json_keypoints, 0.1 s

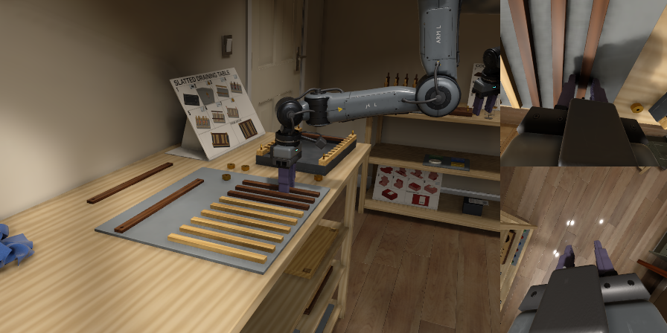R 408 -378 144, 29 -20 -94, -10 -98 18, 40. L 211 488 23, 0 0 -100, 72 -70 0, 31. Base. Camera -825 956 469, 89 -31 -32, -33 -94 0
{"right": {"points": [373.0, -353.6, 255.8, 411.1, -348.3, 138.2, 404.8, -407.0, 148.9]}, "left": {"points": [211.3, 488.2, 142.8, 229.5, 470.3, 22.7, 192.9, 505.9, 22.8]}, "base": [0.0, 0.0, 0.000]}

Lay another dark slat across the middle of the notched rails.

{"right": {"points": [372.9, -353.5, 255.8, 411.0, -348.2, 138.2, 404.7, -407.0, 148.9]}, "left": {"points": [211.3, 488.3, 143.1, 222.7, 477.0, 23.1, 199.7, 499.4, 23.1]}}
